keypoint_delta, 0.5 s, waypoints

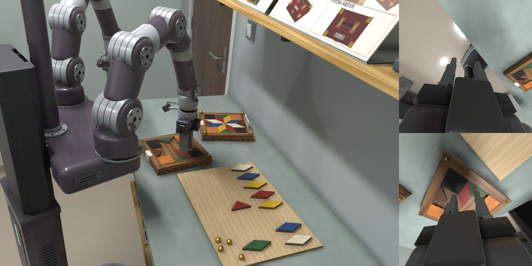R -7 689 1156, 0 100 0, -31 0 -95, 41. L -319 597 1453, 1 100 1, 82 -1 -57, 42. Base. Camera 756, 3 48 88, 100 -6 0

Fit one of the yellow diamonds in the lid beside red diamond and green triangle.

R645492375492501499507500495 L501500499499500501499499501 B500500500
